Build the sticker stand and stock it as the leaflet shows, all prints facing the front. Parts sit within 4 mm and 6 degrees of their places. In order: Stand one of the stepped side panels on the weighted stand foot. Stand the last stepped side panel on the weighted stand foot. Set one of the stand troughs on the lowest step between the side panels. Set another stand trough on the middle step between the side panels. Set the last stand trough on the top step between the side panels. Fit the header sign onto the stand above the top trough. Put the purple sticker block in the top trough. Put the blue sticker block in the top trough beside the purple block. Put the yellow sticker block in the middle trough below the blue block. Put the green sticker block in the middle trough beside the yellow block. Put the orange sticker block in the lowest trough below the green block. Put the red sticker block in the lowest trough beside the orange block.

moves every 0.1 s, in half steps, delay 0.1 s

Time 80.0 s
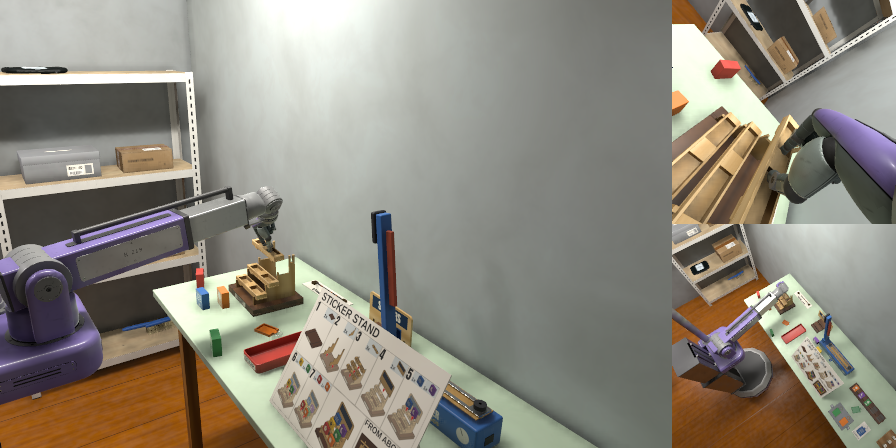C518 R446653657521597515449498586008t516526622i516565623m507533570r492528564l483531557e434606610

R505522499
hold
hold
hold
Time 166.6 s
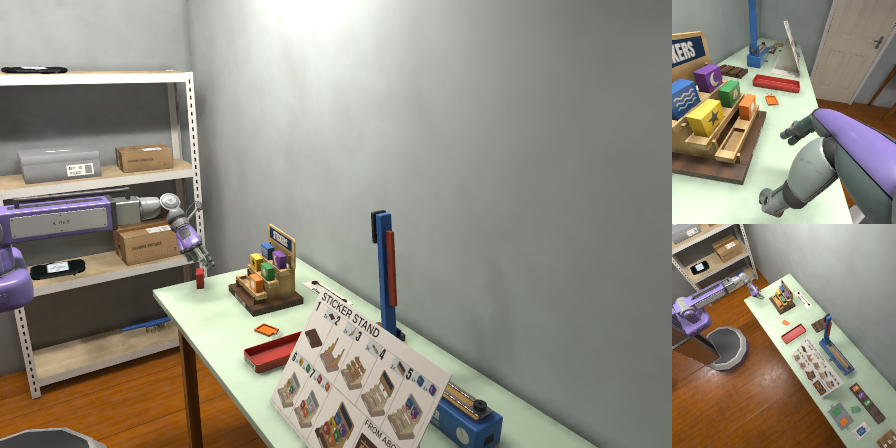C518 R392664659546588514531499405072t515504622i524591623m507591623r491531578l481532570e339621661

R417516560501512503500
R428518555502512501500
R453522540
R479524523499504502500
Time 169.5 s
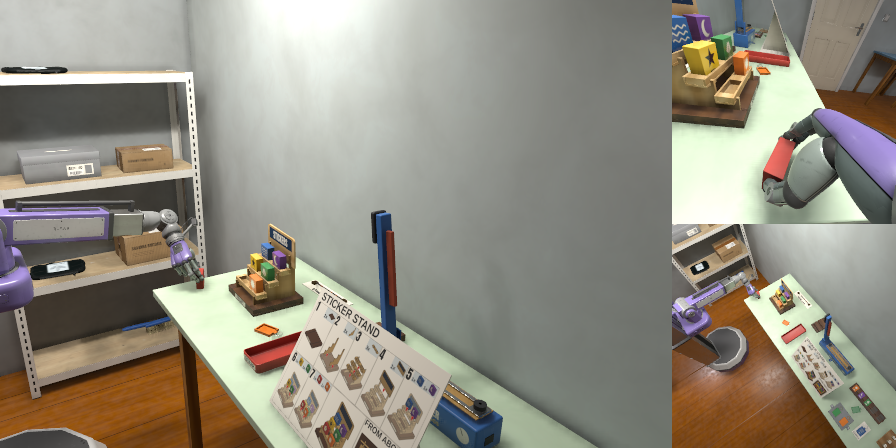C518 R381685675546588510521501402051t516515622i523582624m506580623r492530574l483531565e332638679

R505468496t501528492i500492500r500499496l501499496
R523456486500496500500r500499496l501500496
R542450476500490500500r500499496
R562448467500484500500r500499496l500500498
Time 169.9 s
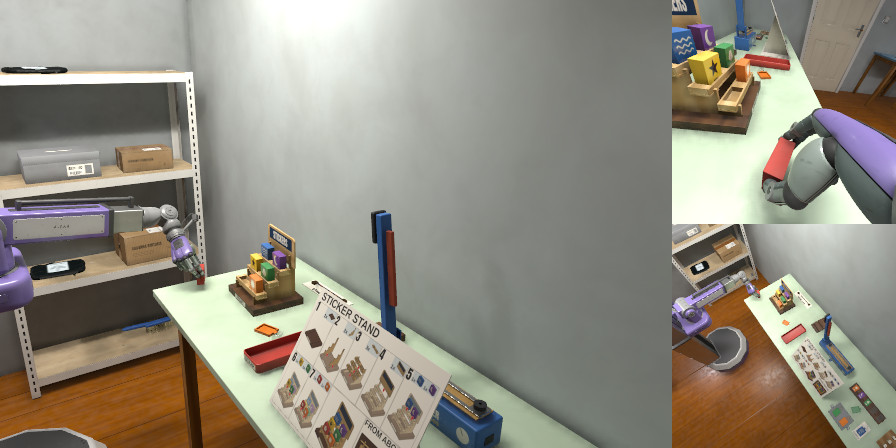C518 R383679674545589511522500403051t516515622i523582624m506579623r492529569l484530560e333633678

R575452461498482499500
R581456458499480497500t500528492m500481495r500500497l500500499
R584460457499480497500
R586468458498480499500
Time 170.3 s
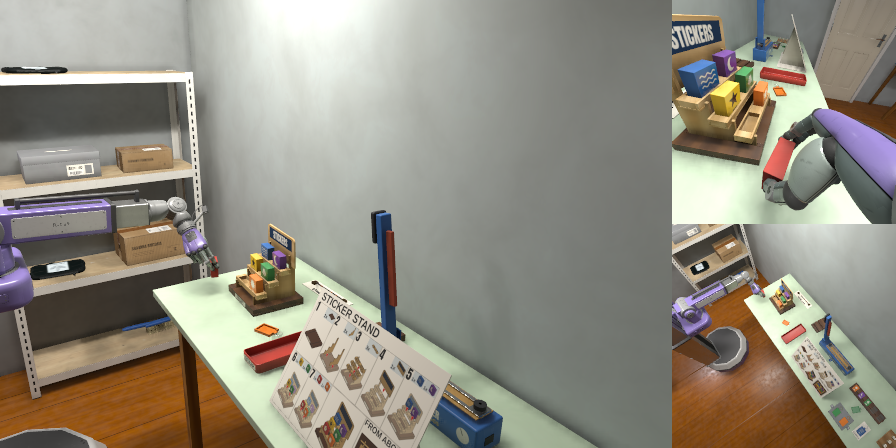C518 R398670667543589516534500406051t515515622i523582624m506580623r492528566l483531557e344625669

R587478459498480499500
R587488463501480498500r500501498
R578498470501482498500
R556508480501486498500
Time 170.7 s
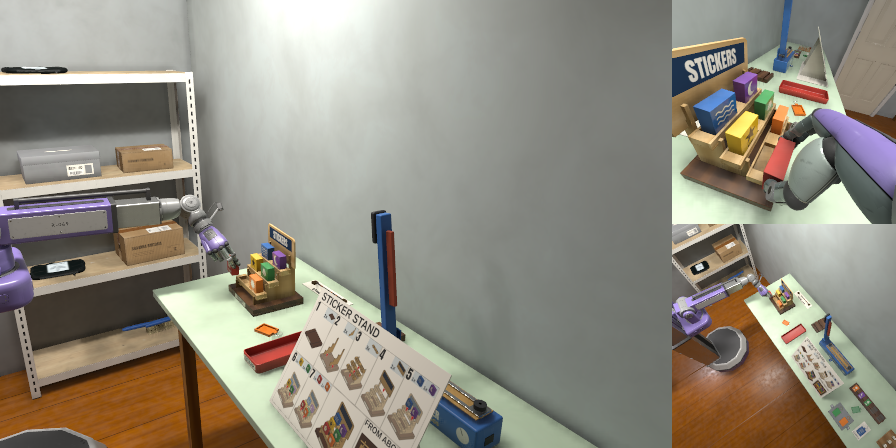C518 R417665659540589522548500412051t515515622i523582624m506580623r492528565l483531557e358621659

R532516489
R512512496
R504504498
hold
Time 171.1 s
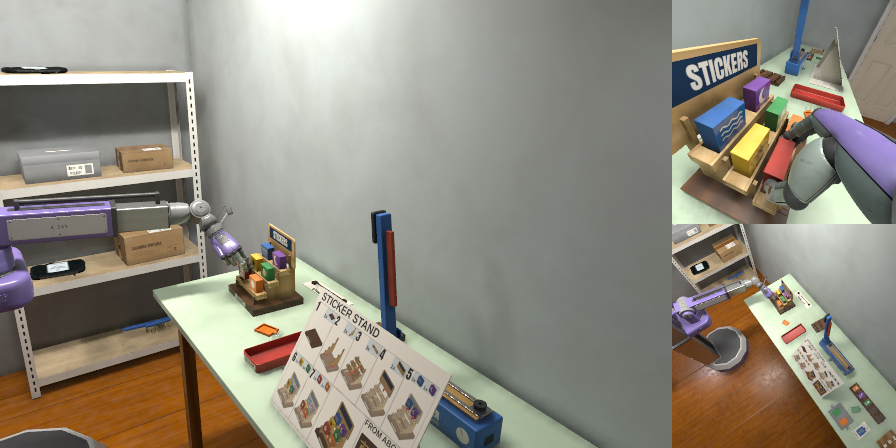C518 R425667656539589525553500415051t515515622i523582624m506580623r492529565l483531556e365623655

hold
hold
R499502497500498500500
R499508497
R499510497
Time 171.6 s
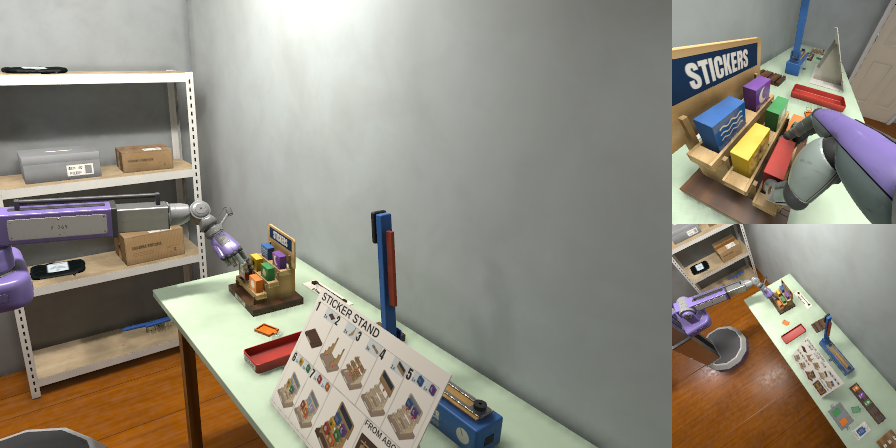C518 R425668656539589525554500416051t515515622i523582624m506580623r492529565l483531556e365624655

R498510499
R498510499
R498510499
R499510497
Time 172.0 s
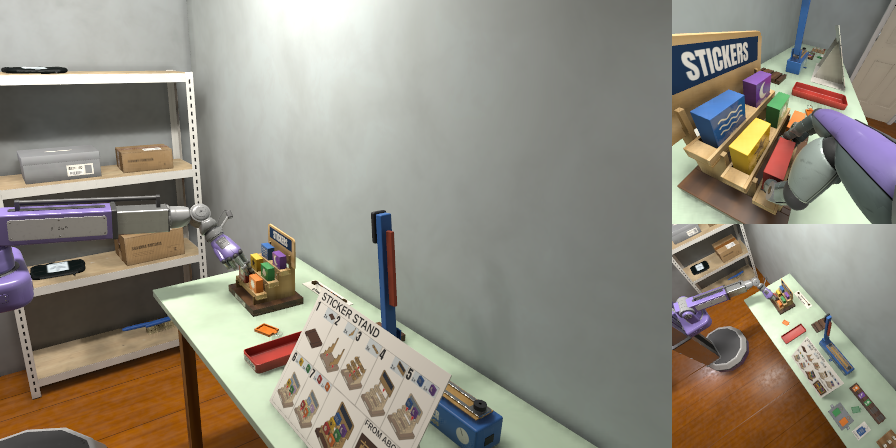C518 R425671656539589525554500416051t515515622i523582624m506580623r492529565l483531556e365626654

R499510497
R498508499
R498504499
hold
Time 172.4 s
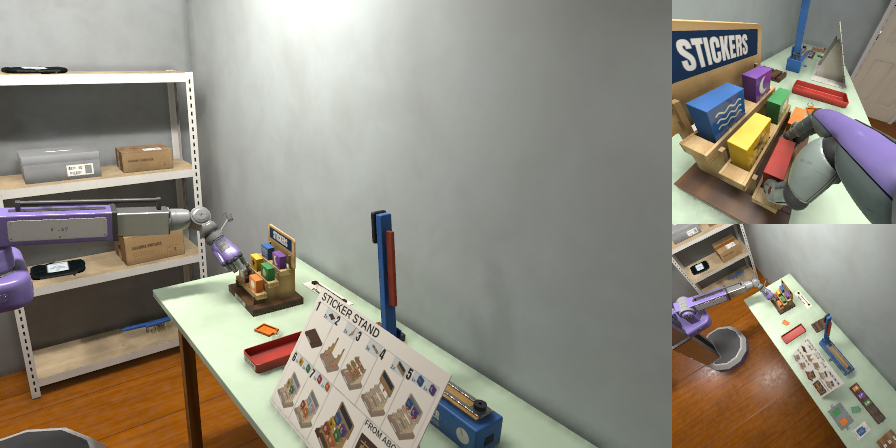C518 R425673656539589525554500416051t515515622i523582624m506580623r492529565l483531556e365628654

hold
Rt500522495i500494500m500484496
R498496499t500509499i500498500m500494499
Rt500499500i500501500m500501500r500500501
Rr500500501
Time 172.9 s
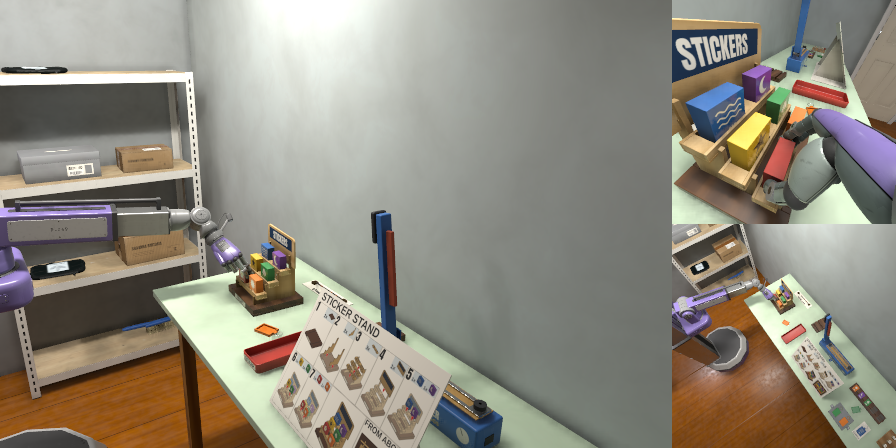C518 R425673656539589525554500416053t514513622i523582624m506581623r492529565l483531556e365628654

Ri500501500m500501500r500500499
Rt500499500i500501500r500500499
Rt500498500i500502500m500502500
Rt500494500i500507499m500507500r500500503l500500502
Rt501494500i500507499m500506500r500500505l499500508
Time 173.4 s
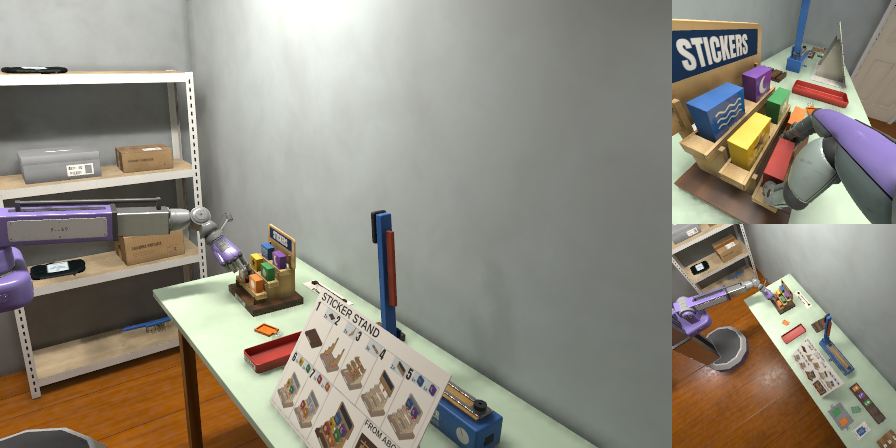C518 R425673656539589525554500416058t514511622i523585623m506583623r492529565l483531557e365628654

Rt501496500i500506499r499502509l499500506
R499496497l499501509
R496486495t500501500i500501500r499502506l500501506
R488474493t500498500i500502500m500502500r500501504l500502506
